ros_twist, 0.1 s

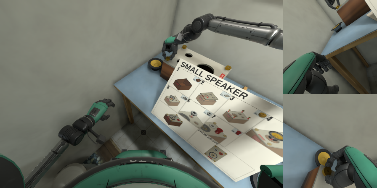R 620 -156 155, 0 0 -100, 77 64 -1, 8, tips 8 30 124, 23 60 126, 7 45 69, -10 42 62, -21 40 56. L 369 166 -6, 39 -15 -91, -84 35 -41, 46, tips 15 -17 124, 21 -77 125, 4 -77 125, -13 -77 121, -27 -79 109. Base. Head 0 50. Camera 122 -10 526, 56 1 -83, 0 -100 -1

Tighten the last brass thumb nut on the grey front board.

right_twist: {linear: {x: 0.000, y: 0.000, z: 0.000}, angular: {x: 0.00, y: 0.00, z: 0.00}}
right_gripper: {position: 0.000}
right_thumb: {thumb_x: 0.011, thumb_y: -0.001, thumb_z: -0.001}
right_index: {index_x: -0.014, index_y: 0.005, index_z: 0.010}
right_middle: {middle_x: 0.000, middle_y: 0.000, middle_z: 0.000}
right_ring: {ring_x: 0.000, ring_y: 0.000, ring_z: 0.000}
right_little: {little_x: 0.000, little_y: 0.000, little_z: 0.000}
left_twist: {linear: {x: 0.000, y: 0.000, z: 0.000}, angular: {x: 0.00, y: 0.00, z: 0.00}}
left_gripper: {position: 0.046}
left_thumb: {thumb_x: 0.000, thumb_y: 0.000, thumb_z: 0.000}
left_index: {index_x: 0.000, index_y: 0.000, index_z: 0.000}
left_middle: {middle_x: 0.000, middle_y: 0.000, middle_z: 0.000}
left_ring: {ring_x: 0.000, ring_y: 0.000, ring_z: 0.000}
left_little: {little_x: 0.000, little_y: 0.000, little_z: 0.000}
cmd_vel: {linear: {x: 0.000, y: 0.000}, angular: {z: 0.00}}
head: {pan: 0.00, tilt: 0.00}
